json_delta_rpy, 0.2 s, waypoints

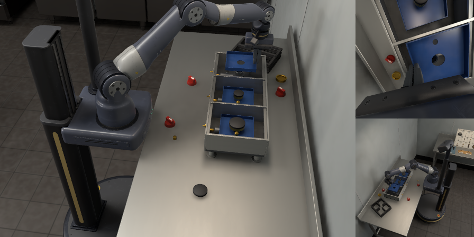R 579 365 166, 1 -1 -100, -100 -1 -1, 1. Base. Camera 461 -1056 1095, -11 73 -67, 99 15 0

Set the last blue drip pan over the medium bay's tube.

{"arm": {"position": {"x": -0.8, "y": 21.5, "z": -45.6}, "rotation": {"roll": -0.1, "pitch": 0.0, "yaw": 0.0}, "grip": 0.00}, "base": {"forward": 0.0, "left": -0.4, "turn_left": 0.0}}
